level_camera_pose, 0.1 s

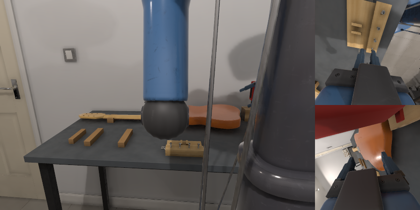R 461 237 945, -78 50 37, 45 87 -22, 81. L 49 309 680, 1 100 2, -11 2 -99, 21. Base. Camera 391, -1 27 96, 100 2 0
R615559486422550537545587478081 L512577420501600502489502401021 B500500500

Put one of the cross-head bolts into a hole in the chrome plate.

L512579417500600500489500401021
